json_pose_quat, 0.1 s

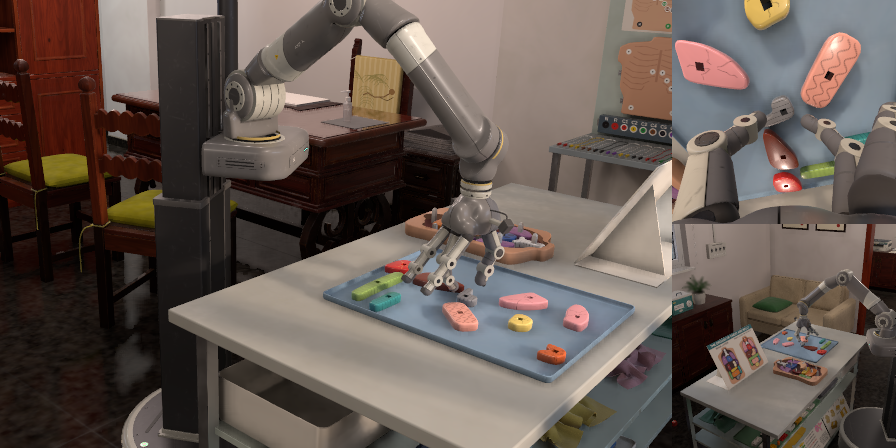R 599 -310 878, 0 0 -100, -76 -65 0, 46, tips 0 -36 176, 30 122 160, 0 34 178, -30 125 157. Base. Camera 596 -1759 1450, -17 93 -31, 98 19 4
{"arm": {"position": [0.599, -0.310, 0.878], "rotation": [0.002, 0.908, -0.418, 0.001], "gripper": 0.046, "thumb": [0.000, -0.036, 0.176], "index": [0.030, 0.122, 0.160], "middle": [0.000, 0.034, 0.178], "ring": [-0.030, 0.125, 0.157]}, "base": [0.000, 0.000, 0.000]}

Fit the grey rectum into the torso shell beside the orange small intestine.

{"arm": {"position": [0.599, -0.308, 0.866], "rotation": [-0.004, 0.905, -0.425, 0.002], "gripper": 0.038, "thumb": [0.000, -0.031, 0.175], "index": [0.030, 0.123, 0.158], "middle": [0.000, 0.027, 0.177], "ring": [-0.030, 0.124, 0.158]}}
